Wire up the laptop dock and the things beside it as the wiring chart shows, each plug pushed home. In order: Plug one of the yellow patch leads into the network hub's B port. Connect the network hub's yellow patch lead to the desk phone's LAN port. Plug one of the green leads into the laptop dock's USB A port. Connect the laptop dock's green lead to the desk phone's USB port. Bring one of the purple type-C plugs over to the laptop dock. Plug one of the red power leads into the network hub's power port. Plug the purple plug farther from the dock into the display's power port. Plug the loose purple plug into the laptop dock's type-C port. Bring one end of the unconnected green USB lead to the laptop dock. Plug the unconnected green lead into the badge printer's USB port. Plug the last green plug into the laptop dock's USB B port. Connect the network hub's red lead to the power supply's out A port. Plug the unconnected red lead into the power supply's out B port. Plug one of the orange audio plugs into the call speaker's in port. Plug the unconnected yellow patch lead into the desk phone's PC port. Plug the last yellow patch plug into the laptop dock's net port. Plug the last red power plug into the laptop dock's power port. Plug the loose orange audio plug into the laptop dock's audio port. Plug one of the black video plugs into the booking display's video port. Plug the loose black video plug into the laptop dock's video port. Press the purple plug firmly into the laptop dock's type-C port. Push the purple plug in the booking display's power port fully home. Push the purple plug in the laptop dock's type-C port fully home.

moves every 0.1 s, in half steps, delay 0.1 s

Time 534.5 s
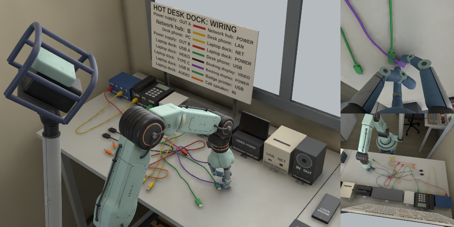C535 R528786541502600491599497488029t500529602i517508648m483510648e467685497

hold
hold
R502500499498510501500
R503500501497520499500
R503502501497524499500
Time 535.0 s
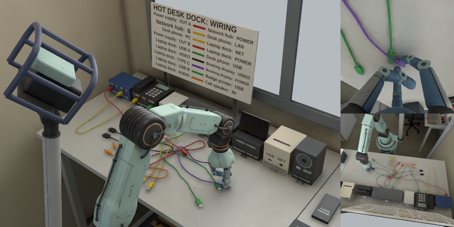C535 R528786541501600490598497483027t500529602i515508647m484509647e468685497

R502504499498522501500
R502506499498514501500
R503510501
R501508502
